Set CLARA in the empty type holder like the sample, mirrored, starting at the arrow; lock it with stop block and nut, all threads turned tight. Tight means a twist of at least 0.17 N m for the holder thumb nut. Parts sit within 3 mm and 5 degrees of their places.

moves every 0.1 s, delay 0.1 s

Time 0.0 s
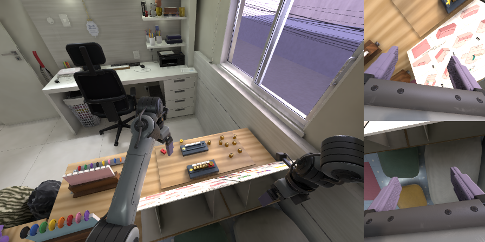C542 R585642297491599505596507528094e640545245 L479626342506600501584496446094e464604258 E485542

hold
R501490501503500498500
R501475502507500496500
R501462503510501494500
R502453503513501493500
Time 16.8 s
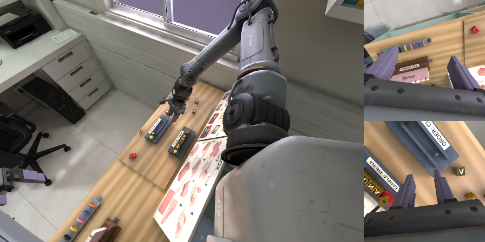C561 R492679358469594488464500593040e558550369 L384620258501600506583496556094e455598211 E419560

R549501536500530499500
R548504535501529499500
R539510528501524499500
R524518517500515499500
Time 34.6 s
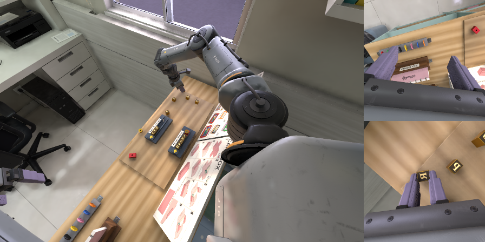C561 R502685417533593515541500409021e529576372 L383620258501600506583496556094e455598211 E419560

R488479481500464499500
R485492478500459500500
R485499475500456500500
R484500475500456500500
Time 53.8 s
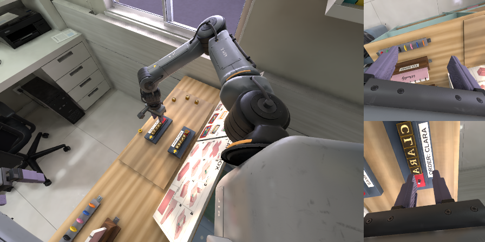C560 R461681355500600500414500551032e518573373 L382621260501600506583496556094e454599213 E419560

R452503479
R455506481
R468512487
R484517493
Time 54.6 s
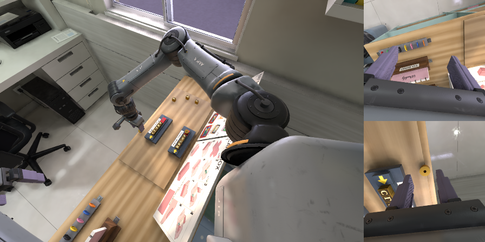C560 R439687345500600500414500551044e497577365 L382621261501600506583496556094e454599213 E419560

hold
hold
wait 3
R500509501
R500519501
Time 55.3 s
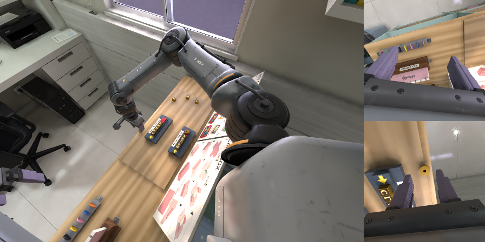C560 R439688346500600500414500551044e497578365 L382621261501600506583496556094e454599213 E419560

R501524500
R500522500
R500513500
hold
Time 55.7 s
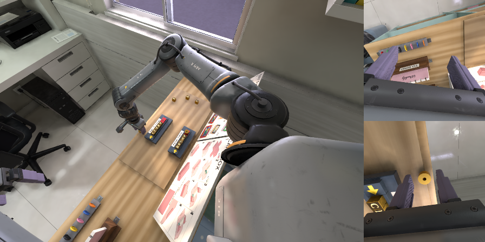C560 R439697346501600500414500551044e495581363 L382621261501600506583496556094e454599213 E419560

hold
R499499500500500500460
R499500500500500500460
R500500500500500500460
hold
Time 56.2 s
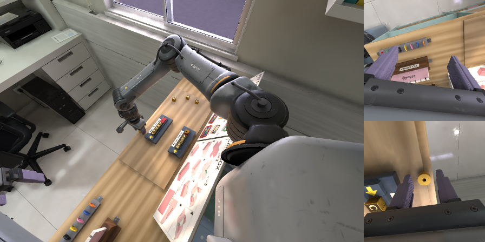C560 R439697346500600500414500551036e495582363 L382621261501600506583496556094e454599213 E419560

R500500500500500500471
hold
hold
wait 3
R500485500
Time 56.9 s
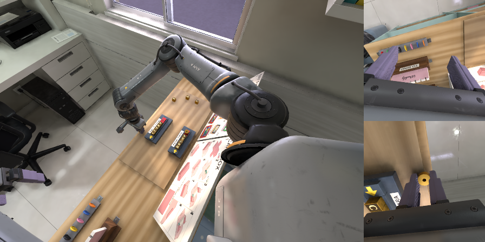C560 R439697346500600500414500551021e495582363 L382621261501600506583496556094e454599213 E419560

R502470500
R511463506
R524465510
R538479516
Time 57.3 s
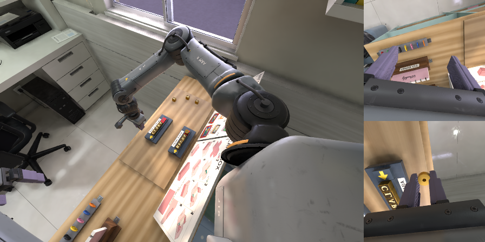C561 R443683344500600500414500551021e501576364 L383620258501600506583496556094e455598211 E419560

R548493520
R553500521
R551501521
R539505516
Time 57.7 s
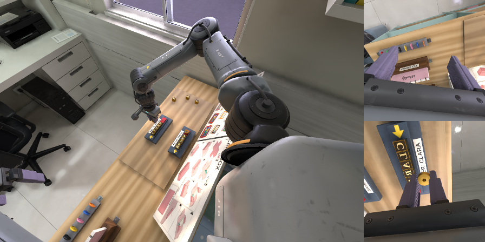C560 R463681356500600500414500551021e521574374 L383621261501600506583496556094e454599213 E419560

R526508510
R512505505
R504502502
hold
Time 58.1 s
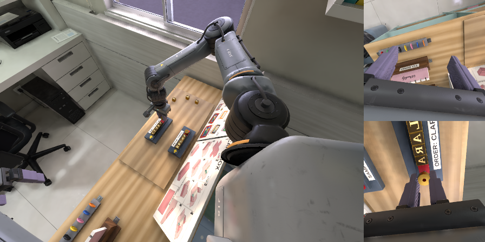C560 R473683360500600500414500551021e533575376 L382621261501600506583496556094e454599213 E419560

hold
R500502500
R499504500
R499505500
R500504500
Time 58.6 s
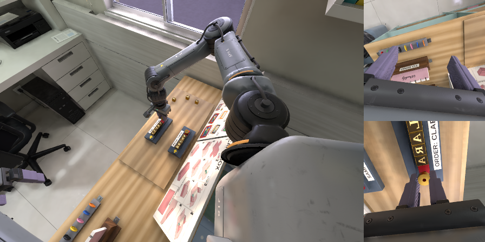C560 R473684359500600500414500551021e532575376 L382621261501600506583496556094e454599213 E419560

R500504500
R500504500
R500503500
hold
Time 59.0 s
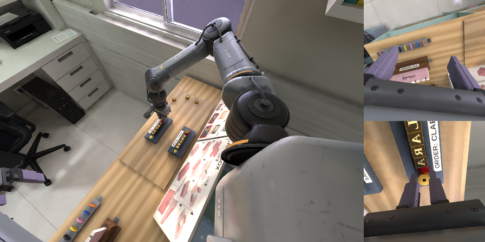C560 R473686360500600500414500551021e532575375 L382621261501600506583496556094e454599213 E419560

hold
R500501500500523501500
R500501500500547501500
R500501500500556500500
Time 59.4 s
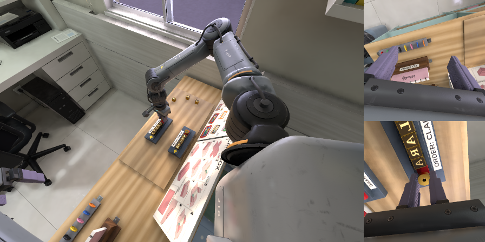C561 R474685357500600500429500570021e533574373 L383620258501600506583496556094e455598211 E419560

R500501500500557500500e497499500
R500501500500557500500
R500501500500557500500
R500501500500557500500
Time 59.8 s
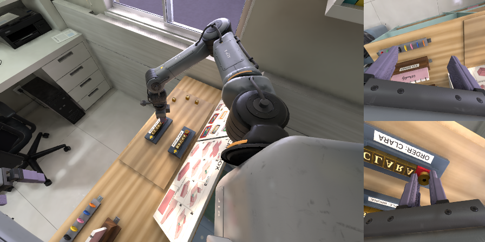C561 R474685357500600500505500600021e533575373 L383620258501600506583496556094e455598211 E419560

R500501500500556500500
R500501500500556500500
R500501501500557500500
R500501501500557500500
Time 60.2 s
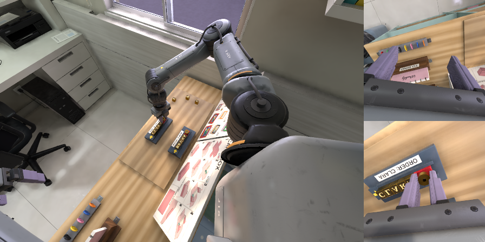C561 R474685356500600500585500553021e533576373 L383620258501600506583496556094e455598211 E419560

R500501501500557500500e499497501
R500501501500557500500
R500501501500556500500
R500501501500556500500
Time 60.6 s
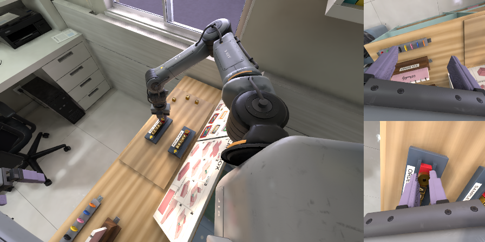C561 R473685356500600500598500481021e533575373 L383620258501600506583496556094e455598211 E419560

R500501501500557500500
R500501501500557500500
R500501501500557500500
R501501501500557500500
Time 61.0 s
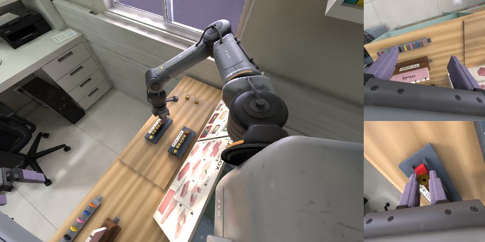C561 R473685357500600500541500409021e533576373 L383620258501600506583496556094e455598211 E419560

R501501501500557500500
R501501501500556500500
R501501501500556500500
R501501501500557500500e499497501
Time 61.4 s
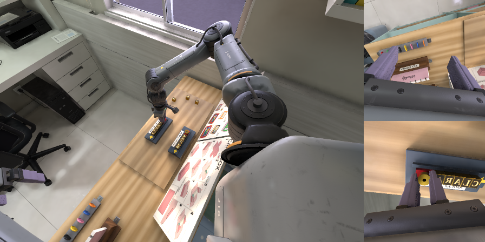C561 R473685357500600500469500405021e534576373 L383620258501600506583496556094e455598211 E419560

R501501500500553500500
R501501500500532500500
R501501500500511500500
hold
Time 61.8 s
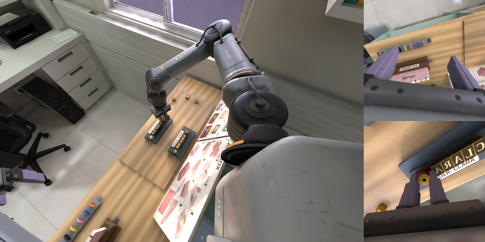C561 R473685357500600500420500441021e533576373 L383620258501600506583496556094e455598211 E419560

hold
R501501500500500500510
R501501500500500500509
hold
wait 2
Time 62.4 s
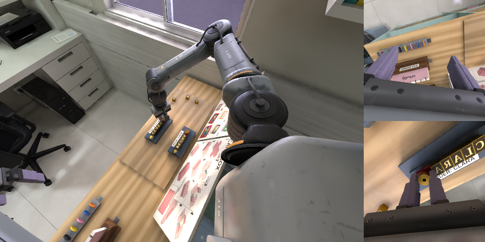C561 R473685357500600500419500441021e534576373 L383620258501600506583496556094e455598211 E419560

hold
R499499500500495500500
R499499500500476500500
R500500500500456500500
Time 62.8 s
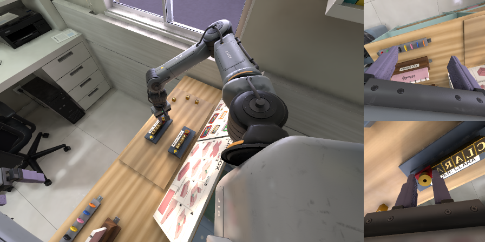C561 R473685357500600500424500435030e534576373 L383620258501600506583496556094e455598211 E419560

R500500500500446500500
R500500500500445500500
R500500500501445500500
R500500500501444500500
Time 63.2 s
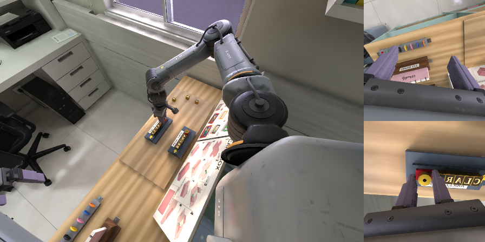C561 R473685357500600500494500400030e534576373 L383620258501600506583496556094e455598211 E419560

R500500500500444500500
R500500500500445500500e497498500
R500500500500445500500
R500499500500444500500
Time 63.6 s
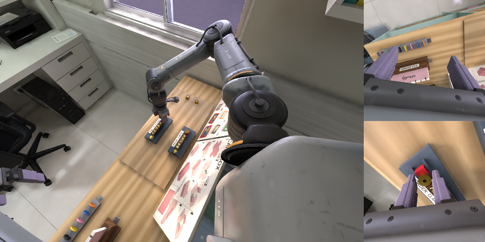C561 R474685357500600500563500422030e533576373 L383620258501600506583496556094e455598211 E419560

R501500500500444500500
R500500500501444500500
R500500500501445500500
R500500500500444500500
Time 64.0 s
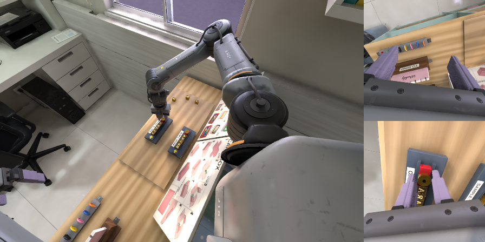C561 R473685357500600500600500496030e533576373 L383620258501600506583496556094e455598211 E419560

R500500500500444500500e497498500
R500499500500445500500
R499499500500445500500
R501500500500444500500
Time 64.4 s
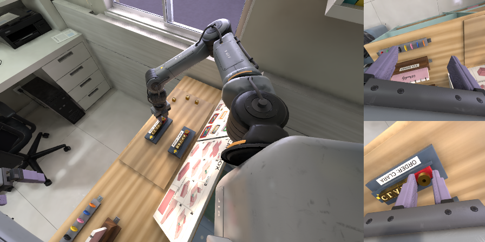C561 R473685357500600500562500579030e533575373 L383620258501600506583496556094e455598211 E419560

R500500500500444500500
R500499500500445500500
R500499500500444500500
R500500500500444500500e498496501
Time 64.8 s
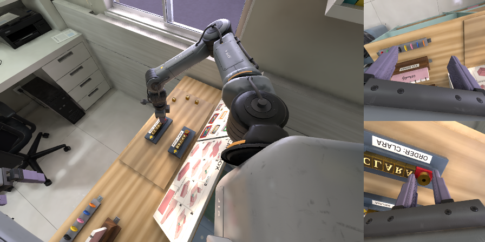C561 R473685357500600500482500598030e533575373 L383620258501600506583496556094e455598211 E419560

R500500500500445500500
R499499500500445500500
R501500499500444500500
R500500500500448500470
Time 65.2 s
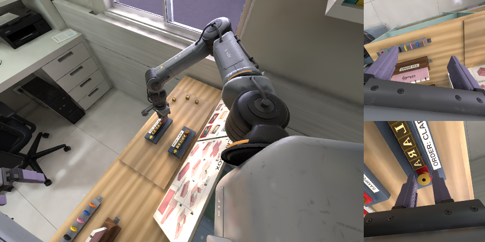C561 R473685357500600500420500561030e533574373 L383620258501600506583496556094e455598211 E419560

R500500500500468500500
R500500500500489500500
hold
hold
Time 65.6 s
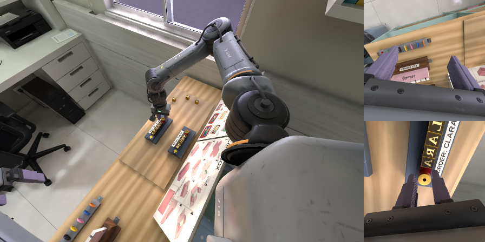C561 R473685357500600500401500515022e533574373 L383620258501600506583496556094e455598211 E419560

R500500500500500500500
R500500500500504500500
R500500500500524500500
R500500500500544500500
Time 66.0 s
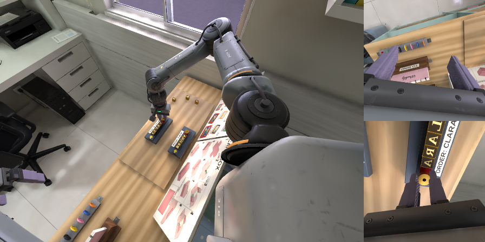C561 R473685357500600500402500522021e533574373 L383620258501600506583496556094e455598211 E419560

R500500500500554500500
R500500500500556500500
R500500500500556500500e499497501
R500500500500556500500
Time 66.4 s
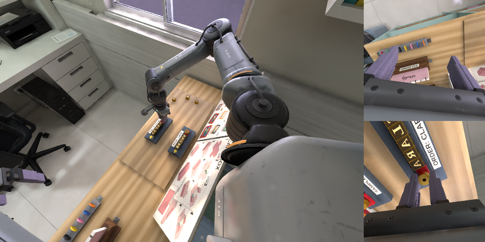C561 R473685357500600500440500580021e533575373 L383620258501600506583496556094e455598211 E419560

R500500500500556500500
R500500500500555500500
R500500500500555500500
R500500500500556500500
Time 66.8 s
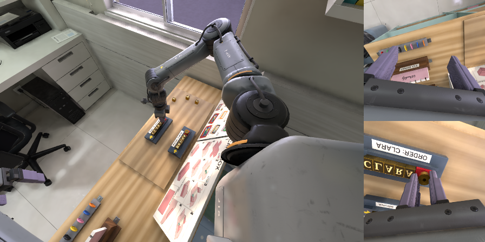C561 R473685357500600500530500596021e533575373 L383620258501600506583496556094e455598211 E419560

R500500500500556500500
R500500500500556500500
R500500501500556500500
R500500501500556500500
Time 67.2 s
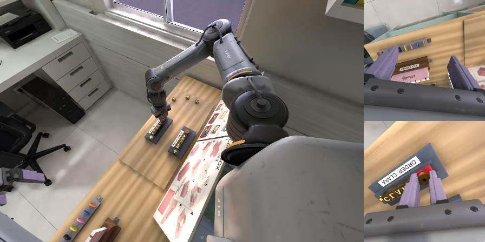C561 R473685357500600500591500541021e533576373 L383620258501600506583496556094e455598211 E419560

R500500501500556500500e500497501
R500500501500556500500
R500500500500556500500
R500500500500556500500
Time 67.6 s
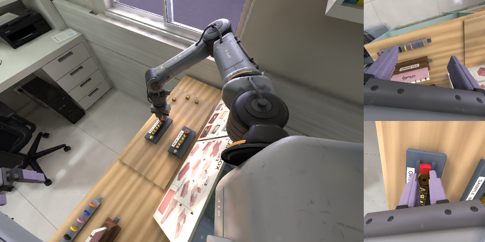C561 R473685357500600500591500458021e533575373 L383620258501600506583496556094e455598211 E419560

R500500501500556500500
R500500501500556500500
R500500501500556500500
R500500500500556500500
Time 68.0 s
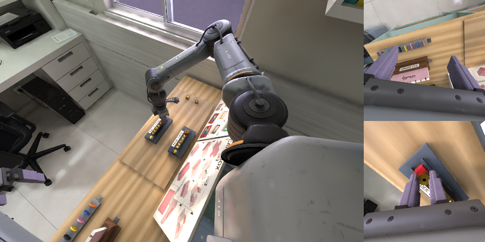C561 R473685357500600500539499408021e533576373 L383620258501600506583496556094e455598211 E419560

R500500500500556500500
R500500500500555500500e499497501
R500500500500555500500
R500500500500552500500
